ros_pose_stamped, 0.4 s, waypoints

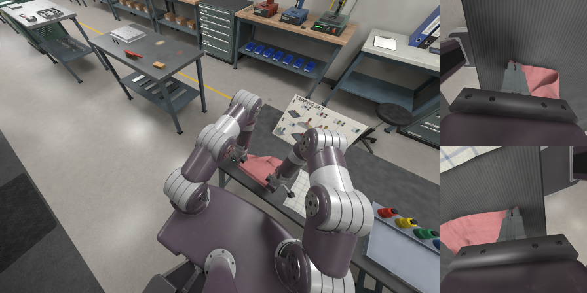R 358 -78 21, 0 0 -100, -98 22 0, 2. L 401 150 21, -1 0 -100, 98 -21 -1, 2. Base. Camera 4 36 854, 46 27 -85, 51 -86 0
right_pose: {position: {x: 0.3578, y: -0.0784, z: 0.0211}, orientation: {x: -0.625, y: 0.781, z: 0.000, w: 0.003}}
right_gripper: {position: 0.0022}
left_pose: {position: {x: 0.4013, y: 0.1497, z: 0.0206}, orientation: {x: -0.778, y: -0.628, z: 0.002, w: 0.002}}
left_gripper: {position: 0.0025}
base: {forward: 0.0000, left: 0.0000, turn_left: 0.000}

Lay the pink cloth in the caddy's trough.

right_pose: {position: {x: 0.3566, y: -0.0787, z: 0.0390}, orientation: {x: -0.625, y: 0.781, z: 0.001, w: 0.003}}
right_gripper: {position: 0.0008}
left_pose: {position: {x: 0.3998, y: 0.1503, z: 0.0377}, orientation: {x: -0.778, y: -0.628, z: 0.002, w: 0.001}}
left_gripper: {position: 0.0040}
